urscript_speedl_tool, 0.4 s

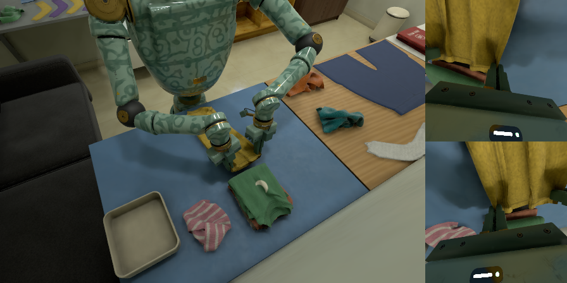R 75 694 359, 27 95 -15, 81 -14 57, 3. L 191 696 431, 2 95 -31, 85 14 50, 3. Base. Camera 746, 2 83 56, 100 -2 0

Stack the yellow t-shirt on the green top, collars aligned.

speedl(in_tool([-0.022, 0.005, -0.124, -0.04, -0.36, 0.03]), a=5) # right
rq_move(255) # right
speedl(in_tool([-0.032, -0.025, -0.120, 0.09, -0.32, 0.14]), a=5) # left
rq_move(249) # left
set_base([0.000, 0.000, 0.000])
